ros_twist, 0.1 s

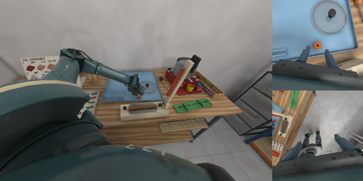R 370 -193 1387, 0 0 -100, 0 -100 0, 110. L 500 365 916, 44 16 -88, 34 -94 0, 50. Base. Head 39 43. Camera 93 53 1421, 57 47 -68, 63 -77 0

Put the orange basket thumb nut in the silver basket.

right_twist: {linear: {x: 0.000, y: 0.000, z: 0.000}, angular: {x: 0.00, y: 0.00, z: 0.00}}
right_gripper: {position: 0.110}
left_twist: {linear: {x: 0.037, y: 0.005, z: -0.098}, angular: {x: 0.00, y: 0.00, z: 0.00}}
left_gripper: {position: 0.050}
cmd_vel: {linear: {x: 0.000, y: 0.000}, angular: {z: 0.00}}
head: {pan: 0.00, tilt: 0.00}
